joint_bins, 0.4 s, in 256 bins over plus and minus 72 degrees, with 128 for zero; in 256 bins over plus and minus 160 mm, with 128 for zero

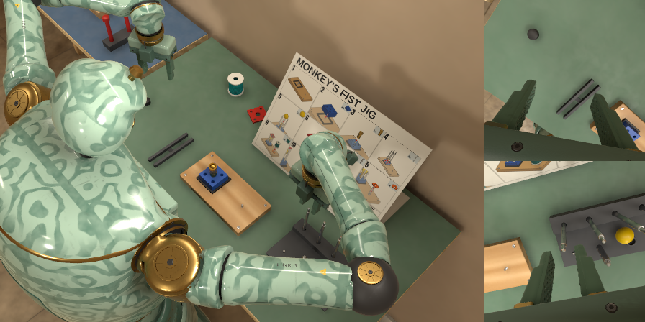R joints 113 56 -107 119 127 -100 92, 420 -247 157, -1 0 -100, -1 -100 0, 26. L joints 131 63 -119 122 -108 101 -128, 398 294 199, 0 1 -100, 48 -88 0, 66. Torso joints 333. Base. Camera -83 -549 1158, 39 41 -83, 73 -68 1

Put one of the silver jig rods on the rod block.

119 127 127 127 117 135 126 59 128 128 128 128 128 128 128 153 128 128 128 128
